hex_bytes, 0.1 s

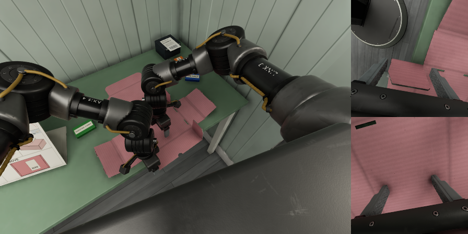R -70 672 369, 0 100 0, 59 0 -80, 90. L -102 650 200, 0 100 0, -59 -1 81, 90. Base. Head -20 58. Camera 687, 0 85 53, 100 0 0

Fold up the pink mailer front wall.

8008008008008008002E27FC8467A18008008002F7800800800800800
